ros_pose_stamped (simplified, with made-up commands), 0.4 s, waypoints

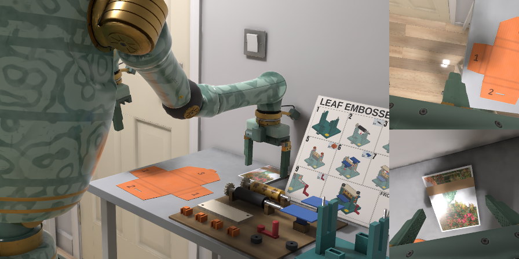R 601 -326 30, 0 1 -100, -35 -93 -1, 110. L 482 52 122, 20 -6 -98, -42 -91 -3, 0. Camera -857 -823 558, 87 42 -27, 44 -90 1
right_pose: {position: {x: 0.6007, y: -0.3261, z: 0.0302}, orientation: {x: -0.984, y: 0.180, z: -0.001, w: 0.006}}
right_gripper: {position: 0.1100}
left_pose: {position: {x: 0.4821, y: 0.0520, z: 0.1223}, orientation: {x: 0.971, y: -0.217, z: 0.103, w: 0.007}}
left_gripper: {position: 0.0000}

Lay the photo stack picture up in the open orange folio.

right_pose: {position: {x: 0.6007, y: -0.3261, z: 0.0142}, orientation: {x: -0.984, y: 0.180, z: -0.001, w: 0.005}}
left_pose: {position: {x: 0.4821, y: 0.0519, z: 0.1224}, orientation: {x: 0.971, y: -0.217, z: 0.103, w: 0.007}}
left_gripper: {position: 0.0002}
